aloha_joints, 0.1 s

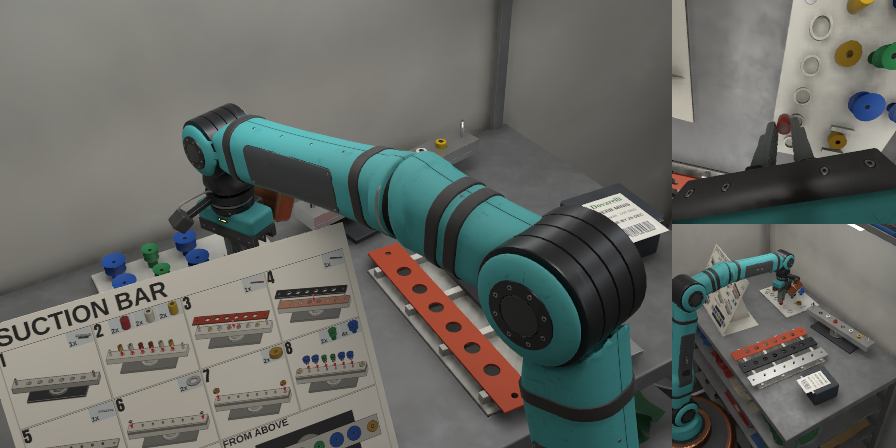R joints -2 10 92 -1 82 80, 744 21 63, -7 -1 -100, 98 21 -7, 19. Base. Camera -109 515 849, 64 -50 -59, -64 -76 -4
[-0.034, 0.177, 1.599, -0.013, 1.431, 1.398, 0.17, 0.000, 0.000, 0.000]

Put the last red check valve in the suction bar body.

[0.017, 0.167, 1.529, -0.013, 1.499, 1.346, 0.00, 0.000, 0.000, 0.000]
